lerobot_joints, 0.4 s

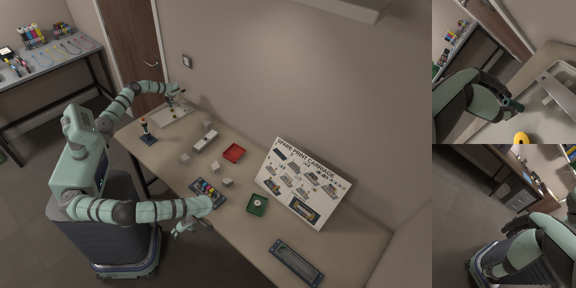R joints 119 50 -127 61 -98 140 -54, 522 -308 181, 0 0 -100, -95 -30 0, 63, tips 13 2 105, 18 77 106, 3 77 105. L joints 83 91 -116 57 -114 88 -89, 349 746 45, 0 0 -100, 67 -74 0, 15, tips 13 -26 104, 18 -53 105, 4 -54 105. Torso joints 224. Base. Camera 659 -811 1314, 1 67 -74, 100 -2 -1
{"right_j1.pos": 119.3, "right_j2.pos": 49.7, "right_j3.pos": -127.4, "right_j4.pos": 61.0, "right_j5.pos": -98.2, "right_j6.pos": 139.7, "right_j7.pos": -53.5, "right_grip.pos": 78, "right_thumb_x.pos": 12.5, "right_thumb_y.pos": 1.6, "right_thumb_z.pos": 104.7, "right_index_x.pos": 18.0, "right_index_y.pos": 77.1, "right_index_z.pos": 105.5, "right_middle_x.pos": 3.3, "right_middle_y.pos": 77.2, "right_middle_z.pos": 105.2, "left_j1.pos": 82.7, "left_j2.pos": 91.2, "left_j3.pos": -116.2, "left_j4.pos": 56.7, "left_j5.pos": -114.0, "left_j6.pos": 88.0, "left_j7.pos": -89.5, "left_grip.pos": 19, "left_thumb_x.pos": 12.9, "left_thumb_y.pos": -26.0, "left_thumb_z.pos": 104.4, "left_index_x.pos": 17.9, "left_index_y.pos": -53.4, "left_index_z.pos": 105.1, "left_middle_x.pos": 3.8, "left_middle_y.pos": -53.9, "left_middle_z.pos": 104.9, "t1.pos": 224.3, "forward.pos": 0.0, "left.pos": 0.0, "turn_left.pos": 0.0}

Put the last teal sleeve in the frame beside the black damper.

{"right_j1.pos": 119.3, "right_j2.pos": 49.7, "right_j3.pos": -127.4, "right_j4.pos": 61.0, "right_j5.pos": -98.2, "right_j6.pos": 139.7, "right_j7.pos": -53.5, "right_grip.pos": 78, "right_thumb_x.pos": 12.5, "right_thumb_y.pos": 1.0, "right_thumb_z.pos": 104.7, "right_index_x.pos": 18.0, "right_index_y.pos": 76.8, "right_index_z.pos": 105.5, "right_middle_x.pos": 3.2, "right_middle_y.pos": 77.0, "right_middle_z.pos": 105.2, "left_j1.pos": 82.7, "left_j2.pos": 91.2, "left_j3.pos": -116.2, "left_j4.pos": 56.6, "left_j5.pos": -114.0, "left_j6.pos": 88.0, "left_j7.pos": -89.5, "left_grip.pos": 11, "left_thumb_x.pos": 13.0, "left_thumb_y.pos": -26.6, "left_thumb_z.pos": 104.6, "left_index_x.pos": 17.9, "left_index_y.pos": -48.3, "left_index_z.pos": 105.2, "left_middle_x.pos": 2.8, "left_middle_y.pos": -51.8, "left_middle_z.pos": 105.0, "t1.pos": 224.3, "forward.pos": -0.1, "left.pos": 0.1, "turn_left.pos": 0.0}
